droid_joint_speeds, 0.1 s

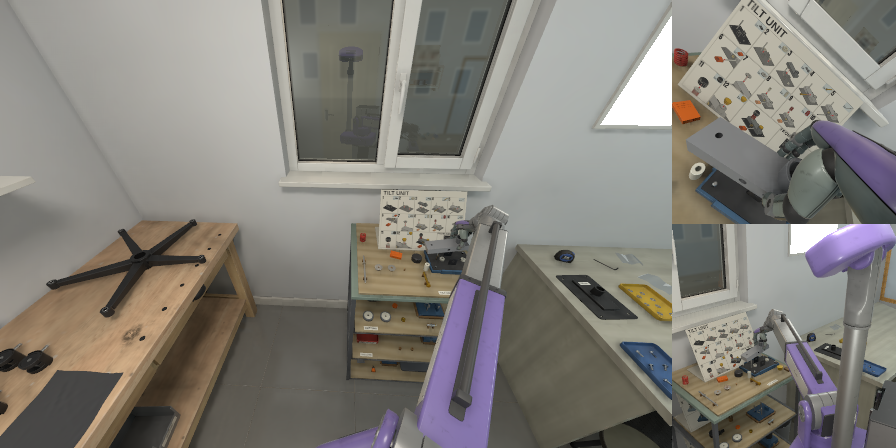R joints 47 96 210 20 -65 -34, 634 -515 173, 0 0 -100, 96 -27 0, 47, tips 16 14 122, 24 76 123, 6 76 123, -8 29 64, -17 31 56. Torso joints 703. Base. Camera 42 149 798, 79 -18 -59, -23 -97 0

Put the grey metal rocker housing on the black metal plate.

[0.10, -0.02, 0.142, 0.06, -0.01, -0.11, 0.65, 0.000, 0.000, 0.000, 0.000, 0.000, 0.000, 0.000, 0.000, 0.000, 0.000, 0.000, 0.000, 0.000, 0.000, 0.000, 0.000, 0.000, 0.000, 0.00]
